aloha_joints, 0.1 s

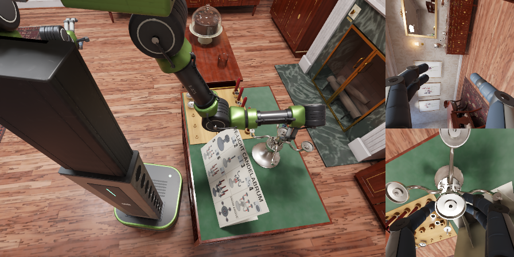R joints 86 20 82 39 -96 104, 179 -732 1039, -2 2 -100, -100 7 2, 48, tips 0 -33 145, 12 32 146, -12 34 147. L joints 14 -19 140 0 -81 0, 501 325 1233, 95 24 -18, -17 -4 -98, 80, tips 0 49 146, 12 -48 147, -12 -48 147. Torso joints 824. Base. Camera -347 -345 1817, 53 5 -85, 12 -99 2
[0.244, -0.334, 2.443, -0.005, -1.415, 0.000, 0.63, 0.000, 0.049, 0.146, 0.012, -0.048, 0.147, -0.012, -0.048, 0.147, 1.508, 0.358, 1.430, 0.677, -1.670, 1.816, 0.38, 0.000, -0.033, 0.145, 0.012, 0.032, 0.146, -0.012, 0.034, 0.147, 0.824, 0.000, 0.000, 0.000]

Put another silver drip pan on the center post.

[0.245, -0.334, 2.442, -0.004, -1.415, 0.000, 0.63, 0.000, 0.049, 0.146, 0.012, -0.048, 0.146, -0.012, -0.048, 0.146, 1.507, 0.356, 1.421, 0.677, -1.660, 1.810, 0.26, 0.000, -0.014, 0.140, 0.012, 0.018, 0.143, -0.012, 0.017, 0.143, 0.824, 0.000, 0.000, 0.000]
